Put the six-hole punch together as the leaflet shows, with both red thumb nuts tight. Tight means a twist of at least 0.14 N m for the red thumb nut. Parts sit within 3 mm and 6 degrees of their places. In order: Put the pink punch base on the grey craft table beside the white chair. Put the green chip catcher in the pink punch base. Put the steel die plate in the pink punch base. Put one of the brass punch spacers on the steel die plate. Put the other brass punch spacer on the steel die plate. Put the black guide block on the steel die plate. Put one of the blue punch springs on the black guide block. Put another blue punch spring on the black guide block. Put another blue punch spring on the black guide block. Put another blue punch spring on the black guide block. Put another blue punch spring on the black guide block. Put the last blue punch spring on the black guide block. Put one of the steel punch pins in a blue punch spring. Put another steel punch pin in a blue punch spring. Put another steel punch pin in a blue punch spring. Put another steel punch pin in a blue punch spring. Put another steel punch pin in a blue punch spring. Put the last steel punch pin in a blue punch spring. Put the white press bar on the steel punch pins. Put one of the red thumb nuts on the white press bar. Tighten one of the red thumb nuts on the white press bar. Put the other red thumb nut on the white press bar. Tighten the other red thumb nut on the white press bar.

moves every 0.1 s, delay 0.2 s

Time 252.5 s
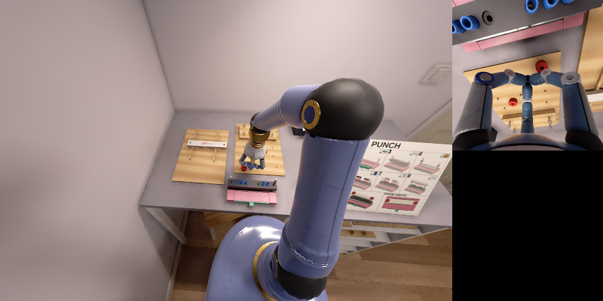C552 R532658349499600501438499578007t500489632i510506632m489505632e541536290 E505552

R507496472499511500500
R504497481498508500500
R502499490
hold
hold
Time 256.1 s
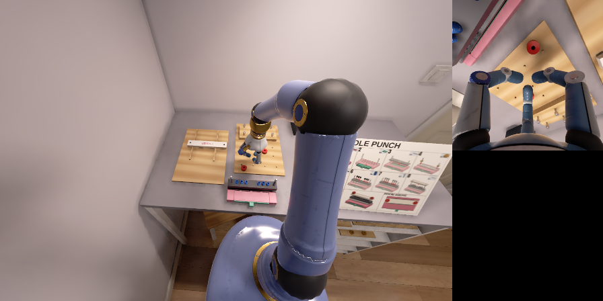C552 R531656370500600499480501598017t500483633i515508633m486509632e538546308 E505552

R493502560502512500500
R494502554501510500500
R495501545501508500500
R496501534502507500500
R497500524502505500500
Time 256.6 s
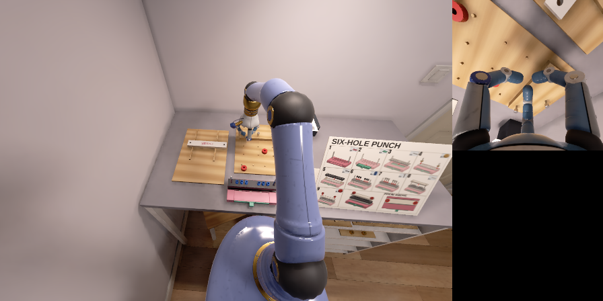C552 R528657401500600498501502600017t500483633i515508633m486509632e535567327 E505552

R498500515501503500500
hold
hold
hold
hold
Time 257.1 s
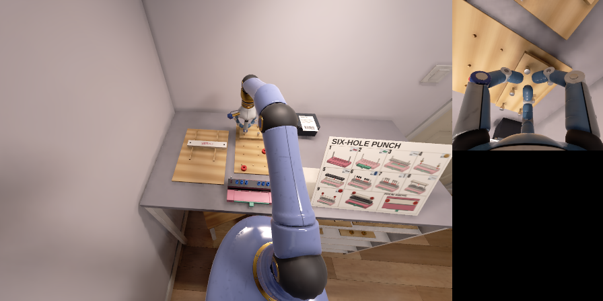C552 R527657410500600499508501600017t500483633i515508633m486509632e533574332 E505552

R501504500501508500500
R501509500500516500500
R501512500500518500500
R501513500500515499500
R500515499500509500500
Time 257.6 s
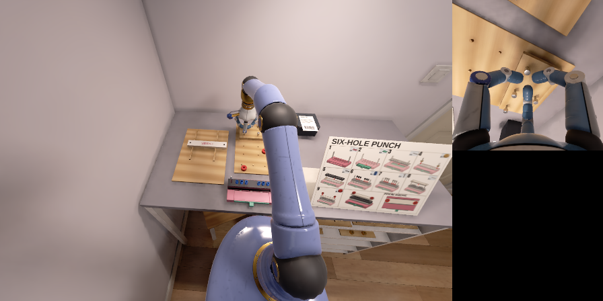C552 R527659410500600500522500597017t500483633i515508633m486509632e533575332 E505552

R500515499
R501509500
R500503500
hold
hold
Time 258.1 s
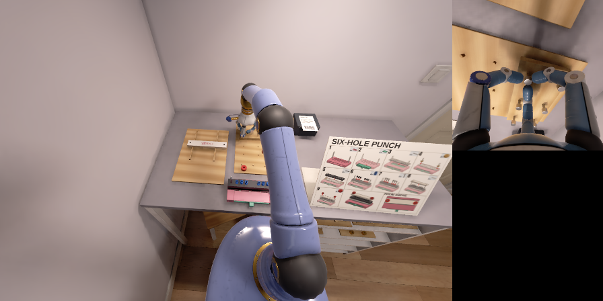C552 R527666410500600500533500594017t500483633i515508633m486509632e532577333 E505552

Rt500503500i497499500m502498500
Rt500505500i496498500m504497500
Rt500505500i496498500
Rt500505500i496498500m504498500
Rt500501499i498499499m501499499
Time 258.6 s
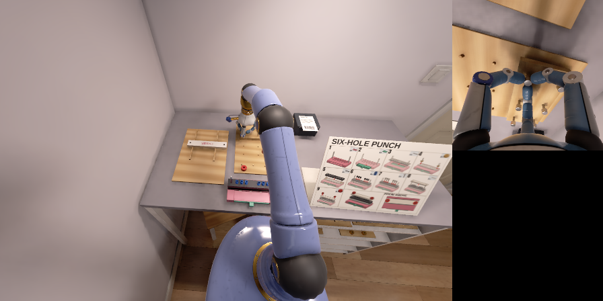C552 R527666410500600500533500594010t500487633i512507633m488507633e532577333 E505552

Rt500502497i496498496m504498496
R500499500t500504496i493496494m507496494
R500492499
R500485499
R500483497
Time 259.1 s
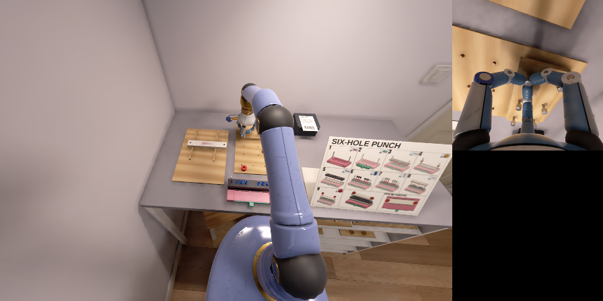C552 R527664410500600500533500594008t500488632i511506632m489506632e532576333 E505552

R499485494
R498485489500501500500
R497485482500502500500
R495487467500503500500
R492490452499505500500
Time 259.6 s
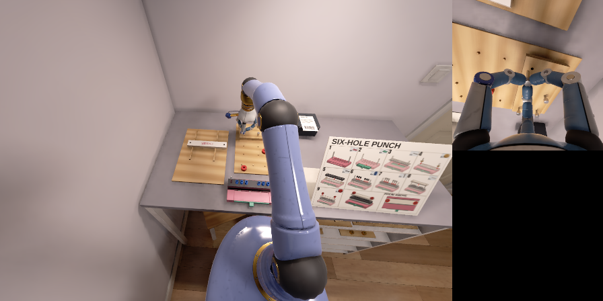C552 R526656405500600501534499594008t500488632i511506632m490506631e532568328 E505552

R490491442499506500500
R489491439499506500500
R489492439499506500500
R490492438499506499500
R490492438499506499500
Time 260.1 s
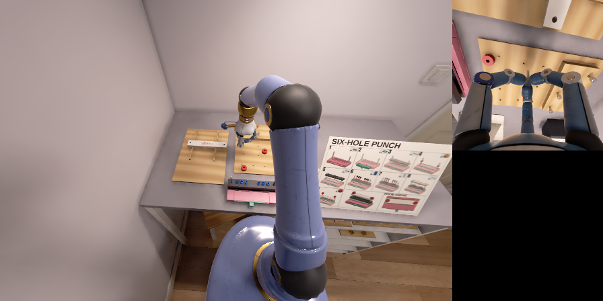C552 R521652376500600501544499590008t500488632i511506632m490506631e530546307 E505552

R489492438498506500500
R490493442498506500500
R490493446498505500500
R491495454499504500500
R494498465499504500500
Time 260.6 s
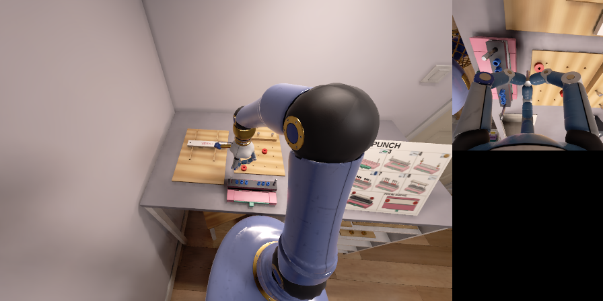C552 R515648344500600501553499585008t500488632i511506632m490506631e531534283 E505552

R497504479
R498508490
R499506497
hold
hold
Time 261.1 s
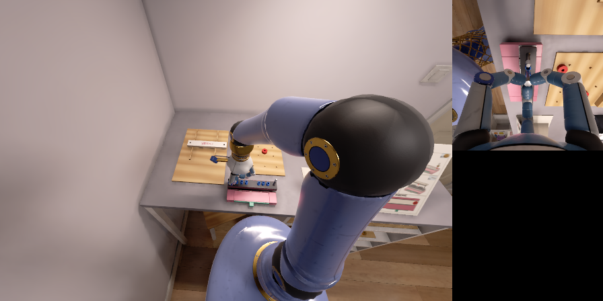C552 R513650333501600501556499583008t500488632i511506632m490506631e533532277 E505552

hold
R500501501
R500502502501501500500
R500502502
R500502501
R501503500
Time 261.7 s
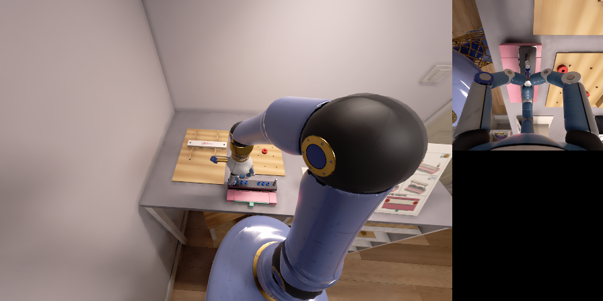C552 R513650334501600501557499582008t500488632i511506632m490506631e532532277 E505552

R501504500i494496496m506497497
R500500500
R500499500
hold
hold
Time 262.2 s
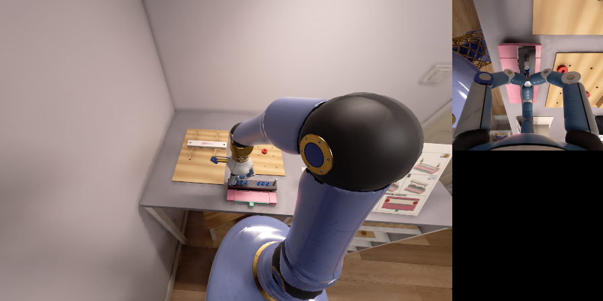C552 R513651334500600501557499582008t500488632i511506632m490506632e532532278 E505552

hold
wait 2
R502500500
R502500499
R501500500500499501500
R500500501
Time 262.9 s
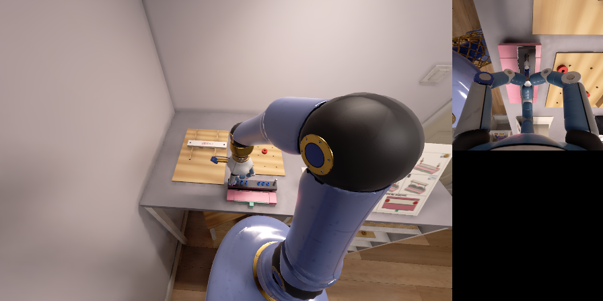C552 R514651334500600501556499583008t500488632i511506632m490506632e532532278 E505552

R500500501500500500500
R499500501
R498500500
R498500499
R499500498
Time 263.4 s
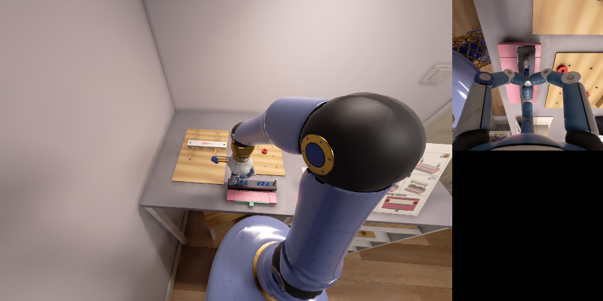C552 R513651334500600501556499583008t500488632i511506632m490506632e532532278 E505552

R500500498
R501500499
R502500499
R502500500
R502500501
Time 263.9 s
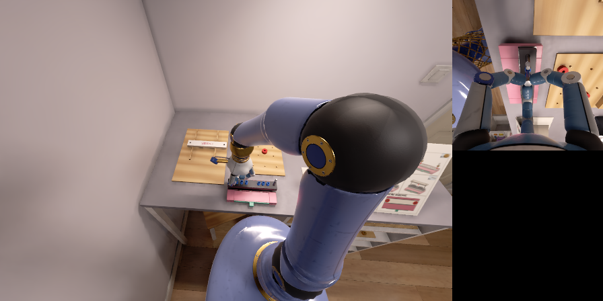C552 R513651334500600501556499583008t500488632i511506632m490506632e533532277 E505552

hold
R499499501
R498501500
R499503500
R500504500
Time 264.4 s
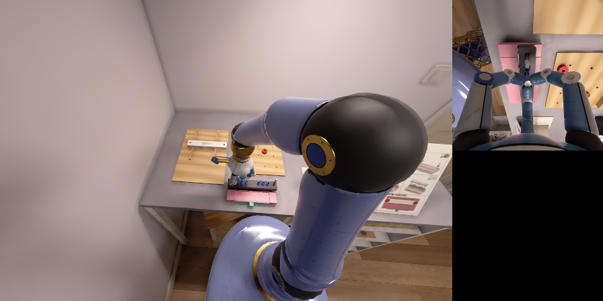C552 R514651334500600501556499583008t500488632i511506632m490506632e532532278 E505552

R501505500
R500505500
R500505500
R500505500
R500505500
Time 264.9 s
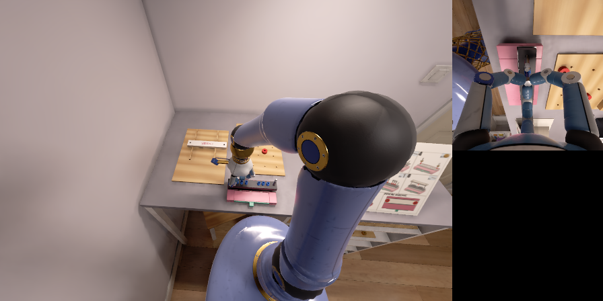C552 R514653334500600501556499583008t500488632i511506632m490506632e532533280 E505552

R500505500
R500504500
R500504500
R500505500
R500504500
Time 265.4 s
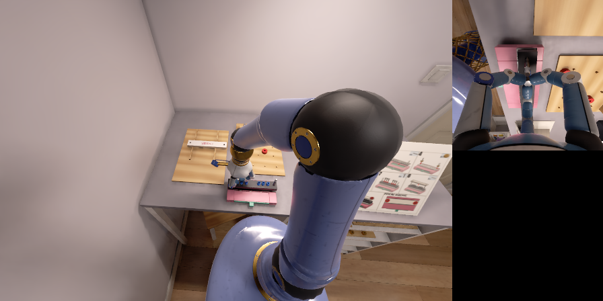C552 R514656334500600501556499583008t500488632i511506632m490506632e531533282 E505552

hold
hold
Ri495496496m506498496
Rt500502498i497498498m503499498
Rt500499500i499500500m500499500
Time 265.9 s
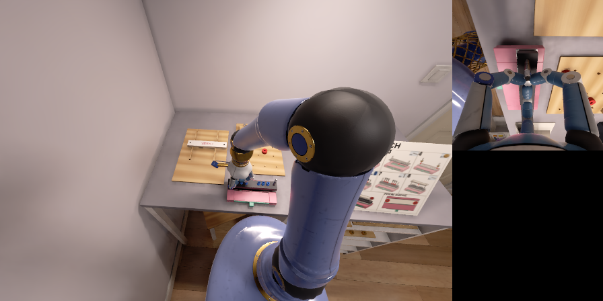C552 R514657334500600501556499583008t500488632i511506632m490506632e530534283 E505552

Ri501501500m499500500
Rt500499500i501501500m498501500
Rt500498500i502501500
Rt500497500i502501500m498502500
hold
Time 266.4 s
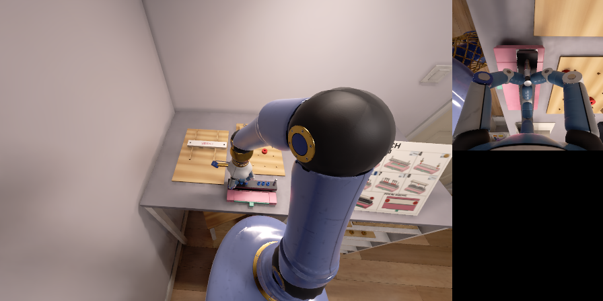C552 R514657334500600501556499583012t500486632i513507632m488506632e530534282 E505552

Rm498501500
R501492501t500499500
R501480502i500501500
R507481516
R516492537m500501500
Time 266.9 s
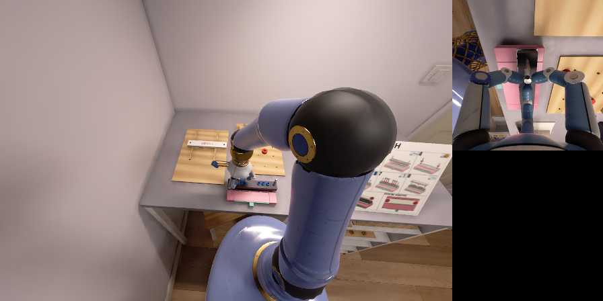C552 R514655334500600501556499583017t500484632i514508632m486508632e532533280 E505552

R523502555
R525505561
R526505561
R526505560
R526505560
